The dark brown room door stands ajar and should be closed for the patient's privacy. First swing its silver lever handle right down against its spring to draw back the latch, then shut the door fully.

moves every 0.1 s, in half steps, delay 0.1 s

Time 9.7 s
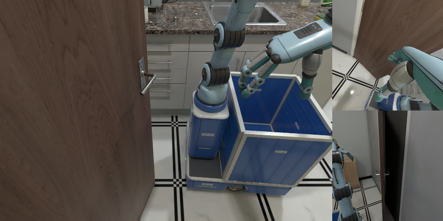C544 R564576345500600500400500508114t518487647i525624648m505625649r485625645l467623622e575540452

hold
R493504505501500502500
R483510512501502506500
R460522528502502514500
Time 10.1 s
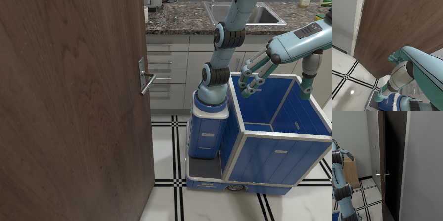C544 R564576345500600500400500508114t518487647i525624648m505625649r485625645l467623622e575540452

R435534546503504523500
R414546562505506526500
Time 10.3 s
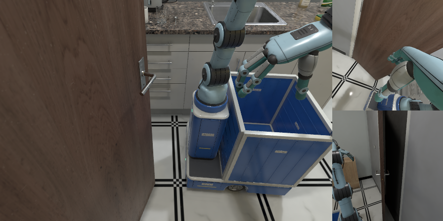C544 R562578347497600500400497508114t518487647i525624648m505625649r485625645l467623622e574539454

R402550571507508530500
R399552573507506530500
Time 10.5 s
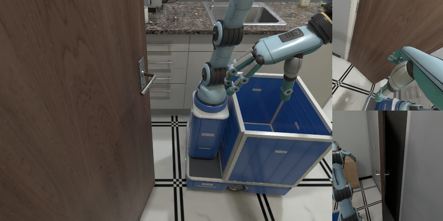C544 R555581351490599502401490510114t518487647i525624648m505625649r485625645l467623622e573538458

R397550574505506531500
R395550575505506531500
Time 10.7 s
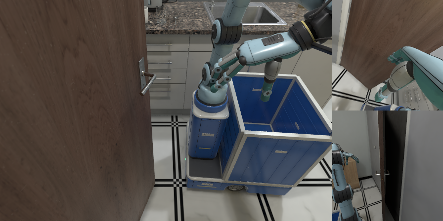C544 R546585357482598504402482511114t518487647i525624648m505625649r485625645l467623622e571537464

R395550575505506531500
R395550575507506530500
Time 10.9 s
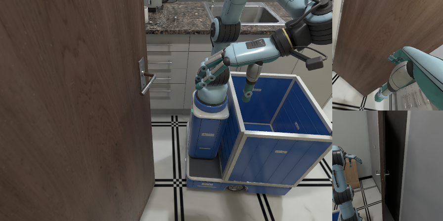C544 R537589363474596505404473513114t518487647i525624648m505625649r485625645l467623622e570537469

R394550573507508530500
R394550573506508533500
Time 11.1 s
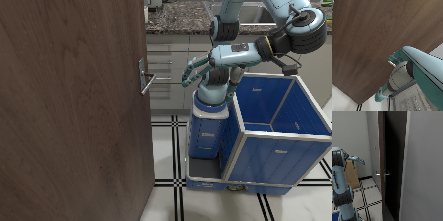C544 R528593370466594507407465514114t518487647i525624648m505625649r485625645l467623622e569536473

R394552571506508533500
R395554570506506533500
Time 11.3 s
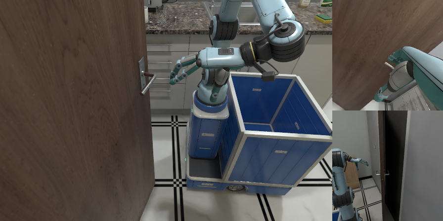C544 R519597375459591510411458515114t518487647i525624648m505625649r485625645l467623622e568536476

R398556567506506534500
R400560561507508536500
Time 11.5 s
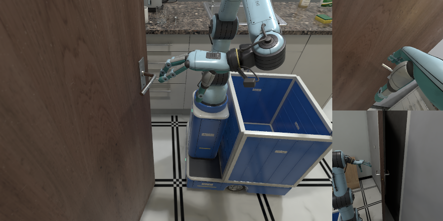C544 R510601381451586512415450516114t518487647i525624648m505625649r485625645l467623622e568537478

R403562558506508539500
R416562548507508536500
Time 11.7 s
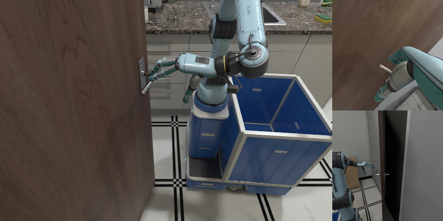C544 R501606387443581514421441516114t518487647i525624648m505625649r485625645l467623622e567537479

R433556536506506534500
R454544520506506528500
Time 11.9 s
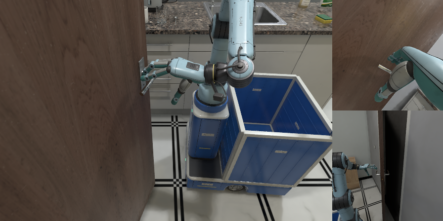C544 R493611391435574517428433517114t518487647i525624648m505625649r485625645l467623622e566538476

R470532511503504521500
R485518505
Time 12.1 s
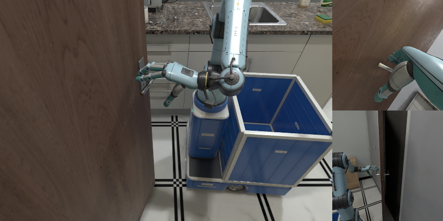C544 R489615394429568519434427517114t518487647i525624648m505625649r485625645l467623622e565539472

R493510503501502506500
R498502501
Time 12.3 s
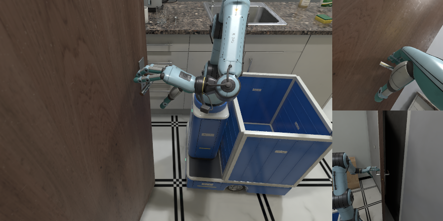C544 R487617394427565520437424517114t518487647i525624648m505625649r485625645l467623622e565540469

hold
hold
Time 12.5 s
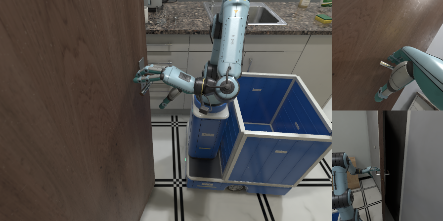C544 R486617394426564521438423517114t518487647i525624648m505625649r485625645l467623622e565540469

R500506500505500498500
R498514501511500495500
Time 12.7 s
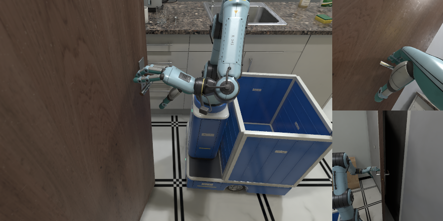C544 R486617394426564521438423517114t518487647i525624648m505625649r485625645l467623622e565540468

R496532502523500492500
R496546506530500489500
